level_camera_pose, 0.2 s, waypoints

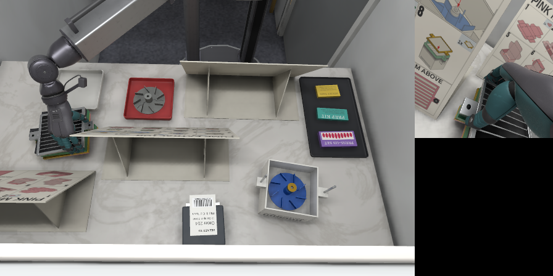R -377 824 363, 15 99 4, 1 3 -100, 85, tips 18 -2 124, 20 97 121, 3 98 123, -13 103 119, -28 95 102. Base. Camera 902, 2 92 40, 100 -3 0
R406706341515599504501503400085t500500500i500500500m500500500r500500500l500500500 B500500500

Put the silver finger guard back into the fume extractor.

R406703341515599503501503400069t502565481i500463500m501480499r501489502l500499501
